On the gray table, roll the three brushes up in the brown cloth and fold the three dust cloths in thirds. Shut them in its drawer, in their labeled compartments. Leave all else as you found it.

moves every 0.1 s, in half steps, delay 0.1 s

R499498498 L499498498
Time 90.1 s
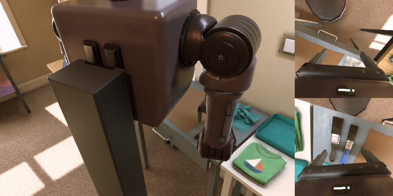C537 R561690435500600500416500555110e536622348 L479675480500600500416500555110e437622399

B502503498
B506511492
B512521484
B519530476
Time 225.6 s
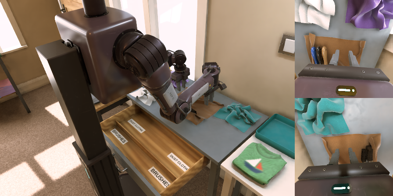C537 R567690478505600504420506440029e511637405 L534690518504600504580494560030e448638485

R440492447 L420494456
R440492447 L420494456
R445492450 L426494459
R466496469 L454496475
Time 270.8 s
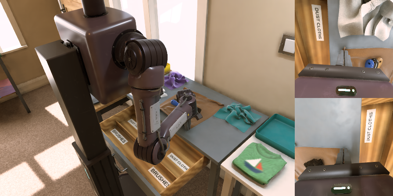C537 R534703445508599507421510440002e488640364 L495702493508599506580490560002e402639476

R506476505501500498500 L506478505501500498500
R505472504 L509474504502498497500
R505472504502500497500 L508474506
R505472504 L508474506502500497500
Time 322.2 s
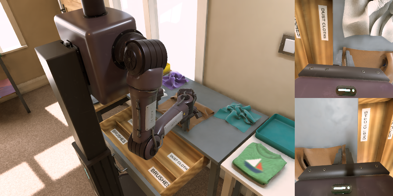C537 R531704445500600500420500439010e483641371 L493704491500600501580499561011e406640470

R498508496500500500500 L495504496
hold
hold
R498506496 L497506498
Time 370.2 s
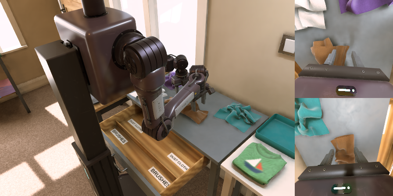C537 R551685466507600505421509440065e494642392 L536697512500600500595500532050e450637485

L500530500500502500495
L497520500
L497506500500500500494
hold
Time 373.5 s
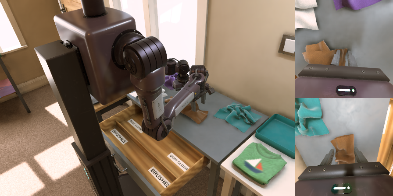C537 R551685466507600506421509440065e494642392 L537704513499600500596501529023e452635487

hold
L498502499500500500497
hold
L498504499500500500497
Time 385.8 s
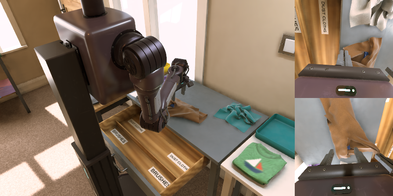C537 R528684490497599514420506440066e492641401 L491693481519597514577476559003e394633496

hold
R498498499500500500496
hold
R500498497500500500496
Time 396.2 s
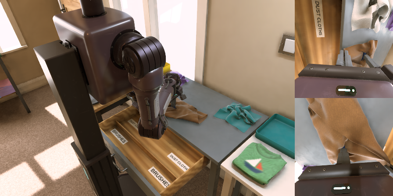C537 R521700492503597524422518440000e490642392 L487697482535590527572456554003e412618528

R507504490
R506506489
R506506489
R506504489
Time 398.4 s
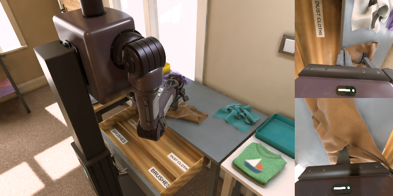C537 R523700489503597525421518441000e489642391 L487697482535590527572456554003e412618528

hold
hold
hold
hold
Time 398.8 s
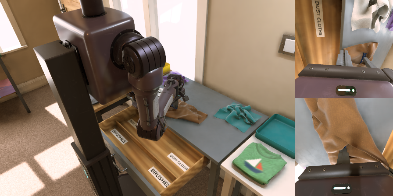C537 R523700489503597525421518441000e489642391 L487697482535590527572456554003e412618528

hold
hold
hold
hold
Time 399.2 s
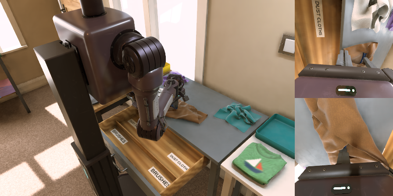C537 R523700489503597525421518441000e489642391 L487697482535590527572456554003e412618528

hold
hold
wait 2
R500498497500500500528
R499496494
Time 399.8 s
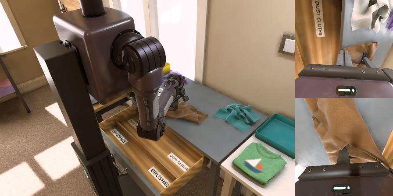C537 R523700489503597524421518441000e489642391 L487697482535590527572456554003e412618528

R498494496498498499500
R497490498
R494488501498500499500
R490490503497500498500
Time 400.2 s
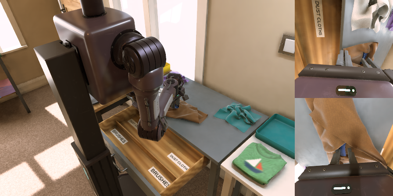C537 R523699489504597524422517440028e490642390 L487697481535590527572456554003e412618528

R489492504497500498500
R490494503497502498500
R489496502497502498500
R489496504497500498500
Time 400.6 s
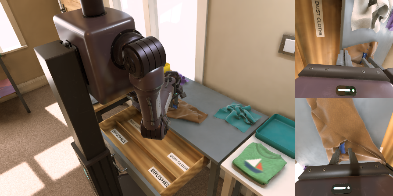C537 R521697490506598521421517441028e492642391 L487697482535590527572456554003e412618528

R490498503497500498500
R490500503497500498500
hold
R498498499
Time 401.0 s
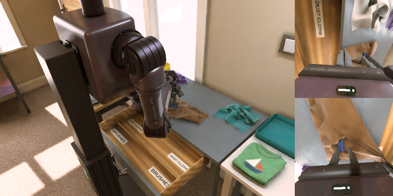C537 R519697491508598518422517440028e495642392 L487697482535590527572456554003e412618528

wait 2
R498504496497502500500
R498510496494502501500
R497512498494500501500
R495512496494500501500
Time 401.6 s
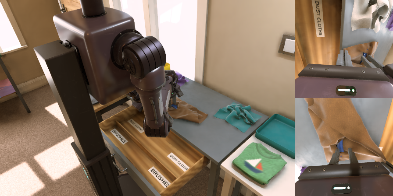C537 R519699491507599516421515440028e495642394 L487697482535590527572456554003e412618528

hold
R500500497
hold
hold
R500500497
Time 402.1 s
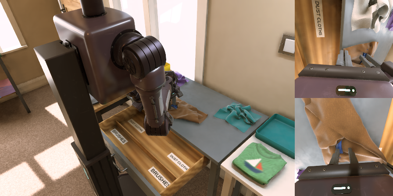C537 R518700491507599514421514440028e496642394 L487697482535590527572456554003e412618528

hold
R500502497
R500504497
R501504498
R500502500
R500504500
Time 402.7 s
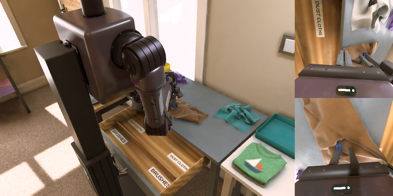C537 R518701491507599514421514440028e496642394 L487697482535590527572456554003e412618528

hold
hold
hold
hold
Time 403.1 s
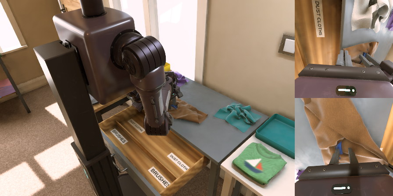C537 R518701491507599514421514440028e496642395 L487697481535590527572456554003e412618528

R501504496
R503504492
R504504491
R506504489
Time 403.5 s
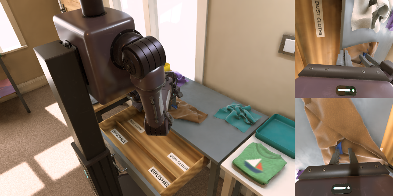C537 R518701491507599514421514440028e496642394 L487697482535590527572456554003e412618528

R506506489
R504506488
R505506486
R505506486
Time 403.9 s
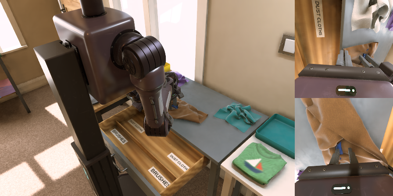C537 R519701490507599514421515440028e495642393 L487697482535590527572456554003e412618528

R507506488
R507506488
R505506486
R505506486
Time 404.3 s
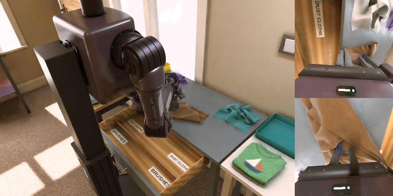C537 R521701488507599514421515440028e495642392 L487697482535590527572456554003e412618528

R504508488
hold
hold
hold
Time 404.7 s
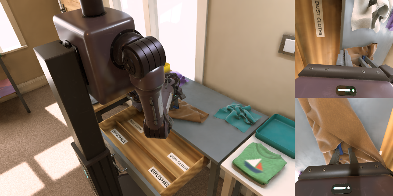C537 R521701488507599515421515440028e495642392 L487697482535590527572456554003e412618528

hold
hold
R499500494496502502508
R499502494492502504500
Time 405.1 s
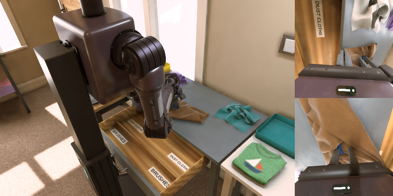C537 R521701487507599514421514440028e495642392 L487697482535590527572456554003e412618528

R498500496489502504500
R499500494489502504500
R503500500489502504500
R504500501491502506500
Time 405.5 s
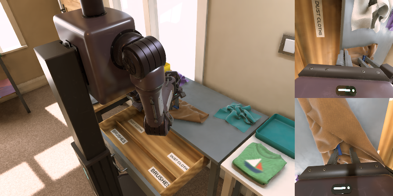C537 R521701487504600507420508440036e496642395 L487697482535590527572456554003e412618528

R506500502491500506500
R506500502491500506500
R508502503
R506504502496500502500
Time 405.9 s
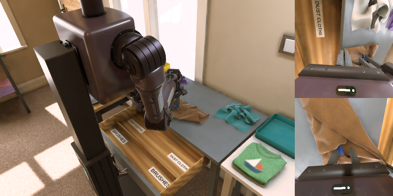C537 R522701488501600501420501440036e496641401 L487697482535590527572456554003e412618528

R506504502
R506506502499500502500
hold
hold
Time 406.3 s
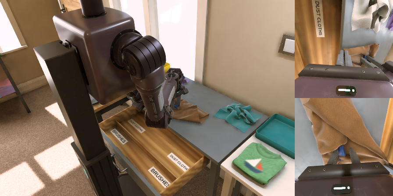C537 R523701489500600500420500440036e497640403 L487697482535590527572456554003e412618528

hold
hold
hold
hold
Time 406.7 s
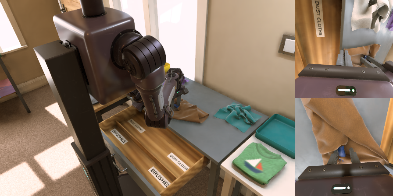C537 R523701490500600500420500440036e497640403 L487697482535590527572456554003e412618528

hold
hold
hold
R499502494
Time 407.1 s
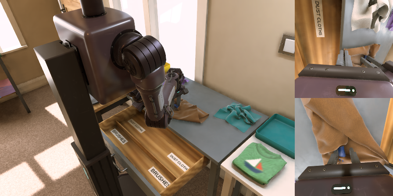C537 R523701490500600500420500440036e497640403 L487697482535590527572456554003e412618528

hold
hold
hold
hold
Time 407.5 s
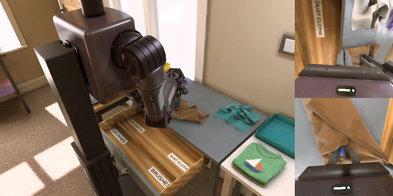C537 R523701489500600500420500440036e497640403 L487697482535590527572456554003e412618528

R500502497
hold
hold
hold
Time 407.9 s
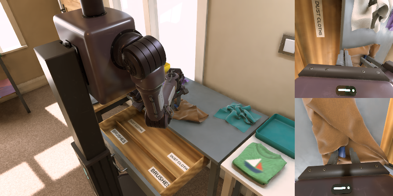C537 R523701489500600500420500440036e497640403 L487697482535590527572456554003e412618528

hold
hold
hold
hold
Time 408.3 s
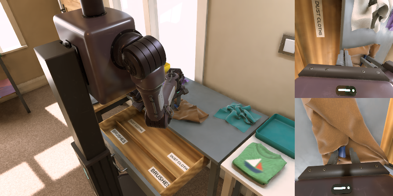C537 R523701489500600500420500440036e497640403 L487697482535590527572456554003e412618528

hold
hold
hold
hold
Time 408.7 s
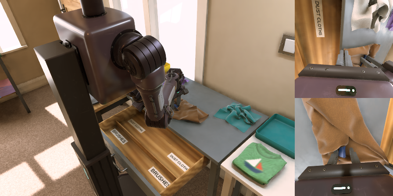C537 R523701489500600500420500440036e497640403 L487697482535590527572456554003e412618528

hold
hold
hold
hold
hold
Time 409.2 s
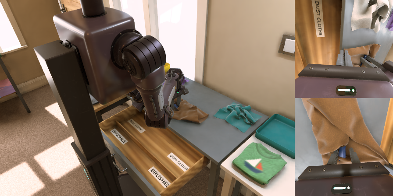C537 R523701489500600500420500440036e497640403 L487697482535590527572456554003e412618528

hold
hold
R500500497
hold
hold
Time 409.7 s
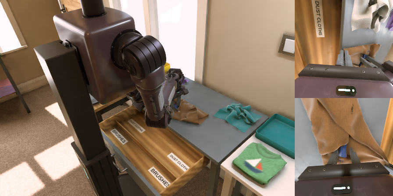C537 R523701489500600499420499440036e497640403 L487697482535590527572456554003e412618528

hold
hold
R500500497
R500504497
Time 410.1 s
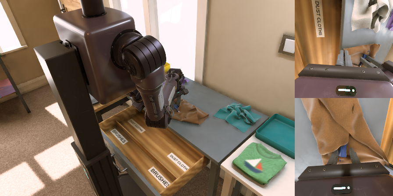C537 R523701489500600499420499440036e497640403 L487697482535590527572456554003e412618528

R500508497
R500508497
R500506497
R498508499
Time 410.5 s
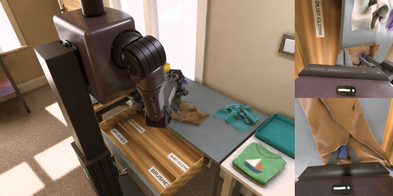C537 R523703489500600500420500440036e497640403 L487697482535590527572456554003e412618528

R500508497
R500508497
hold
hold
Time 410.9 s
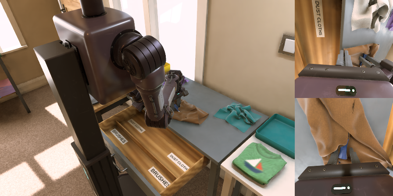C537 R524704489500600500420500440036e497640403 L487697481535590527572456554003e412618528

hold
hold
hold
R500506497499498502500
R501504498
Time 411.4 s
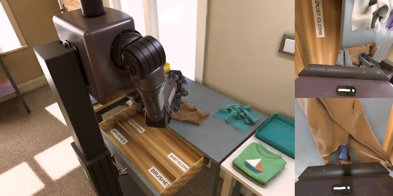C537 R524704489500600500420500440036e497640403 L487697481535590527572456554003e412618528

hold
hold
hold
hold
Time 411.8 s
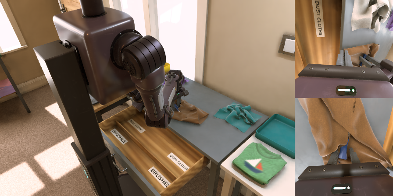C537 R524704489500600500420500440036e497640403 L487697481535590527572456554003e412618528

R500504497499500502497
hold
hold
R500504497499498502497
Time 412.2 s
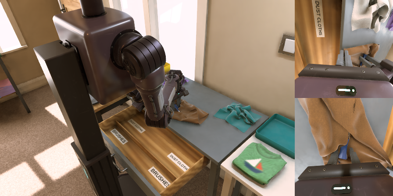C537 R524704490500600500420500440033e497640404 L487697481535590527572456554003e412618528

R500504497499498502497
R498504496499500502497
R498504496500500500497
R496504495498500499497
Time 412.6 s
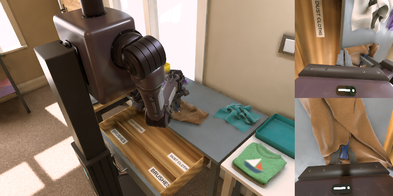C537 R524704490499600500421499439028e497640404 L487697482535590527572456554003e412618528

hold
R498504496499500502497
hold
R498504496499500502497
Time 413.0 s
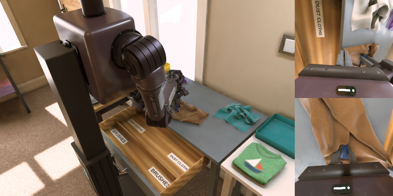C537 R524704490500600500420500439026e497640404 L487697482535590527572456554003e412618528

R498504496499500502497
hold
R498504496499500502497
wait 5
R499502494 L498500499
R499498492 L499500502
R499496492500500500500 L499502502
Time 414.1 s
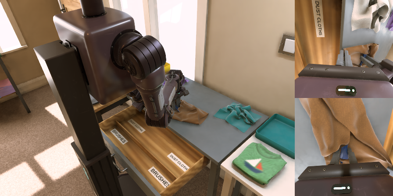C537 R524704490500600499420499439025e497640404 L487697482535590527572456554003e411618528

R500494493 L499500502
R503494492 L496500502
R506496489 L496500502
R506496489501500498500 L497500500
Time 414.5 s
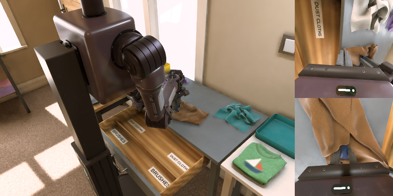C537 R524703488500600500420499440025e497640402 L487697483535590527572456554003e410617528

R506496489 L497500500
R506496489 L497500500
R506498489 L496500502
R506498489501500498500 L496500502
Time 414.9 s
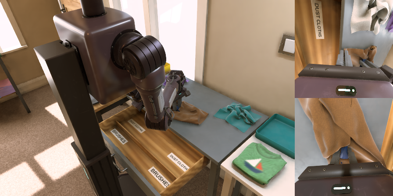C537 R526703487500600500420500440025e497641401 L487698484535590527572456554003e409617528

R506496489 L498500503
R504498491 L499500502500500500500
hold
R500498497 L498500496
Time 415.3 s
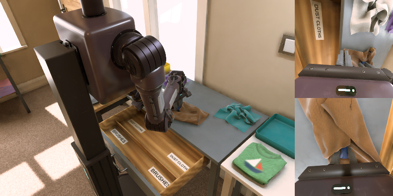C537 R527702485501600501420501440025e497641399 L486698485535590527572456554003e408617528

hold
L501500496
L507504498498500503500
L509510502495500506500
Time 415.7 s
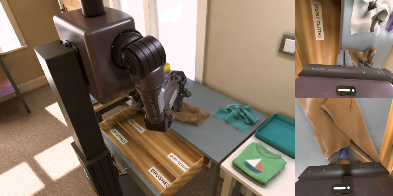C537 R527702485501600500420501440025e497641399 L487698485534590526572457554003e407618527

L509514504495502506500
L508514506496500505500
L502508504498500503500
L500502500
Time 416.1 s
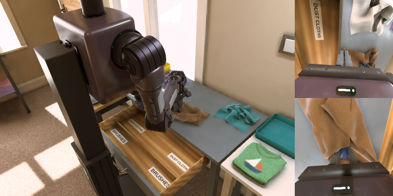C537 R527702485501600500420501440025e497641399 L489701486530592523574462556003e401621522

hold
hold
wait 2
L501500496
hold
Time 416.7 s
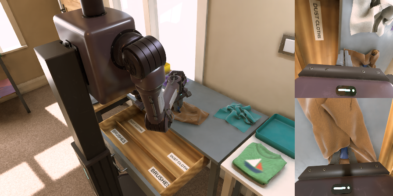C537 R527702485501600500420501440025e497641399 L489701486530593523574462556003e401621521

L499498494
hold
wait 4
L500500497500500500529
hold
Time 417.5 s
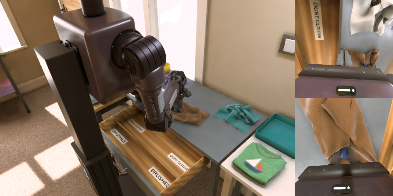C537 R527702485501600500420501440025e497641399 L489701486530593523574462556003e401622521

hold
hold
hold
hold
